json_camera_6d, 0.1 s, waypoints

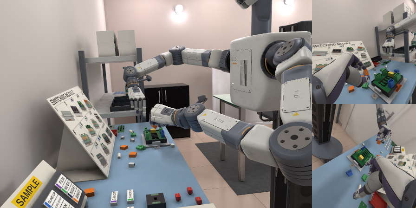R -78 48 1181, 5 98 17, 37 14 -92, 68, tips 15 -10 123, 15 102 125, 6 44 74, -10 40 66, -22 39 60. L 2 70 909, -28 50 82, 81 58 -8, 11, tips 15 -28 124, 15 -63 125, 7 -45 63, -10 -42 56, -22 -42 51. Base. Camera 351, -6 -98 -18
{"right": {"position": [-0.078, 0.048, 1.181], "rotation": [0.926, -0.110, 0.360, 0.373, 0.142, -0.917], "gripper": 0.068, "thumb": [0.015, -0.010, 0.123], "index": [0.015, 0.102, 0.125], "middle": [0.006, 0.044, 0.074], "ring": [-0.010, 0.040, 0.066], "little": [-0.022, 0.039, 0.060]}, "left": {"position": [0.002, 0.070, 0.909], "rotation": [0.521, -0.638, 0.568, 0.807, 0.584, -0.084], "gripper": 0.011, "thumb": [0.015, -0.028, 0.124], "index": [0.015, -0.063, 0.125], "middle": [0.007, -0.045, 0.063], "ring": [-0.010, -0.042, 0.056], "little": [-0.022, -0.042, 0.051]}, "base": [0.000, 0.000, 0.000]}

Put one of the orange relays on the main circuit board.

{"right": {"position": [-0.077, 0.047, 1.181], "rotation": [0.925, -0.112, 0.364, 0.377, 0.134, -0.917], "gripper": 0.067, "thumb": [0.014, -0.010, 0.124], "index": [0.015, 0.102, 0.125], "middle": [0.006, 0.044, 0.074], "ring": [-0.010, 0.039, 0.065], "little": [-0.021, 0.039, 0.059]}, "left": {"position": [-0.001, 0.068, 0.959], "rotation": [0.123, -0.819, 0.560, 0.984, 0.173, 0.038], "gripper": 0.000, "thumb": [0.016, -0.047, 0.118], "index": [0.018, -0.046, 0.119], "middle": [0.007, -0.045, 0.063], "ring": [-0.010, -0.041, 0.057], "little": [-0.021, -0.041, 0.051]}, "base": [0.000, 0.000, 0.000]}
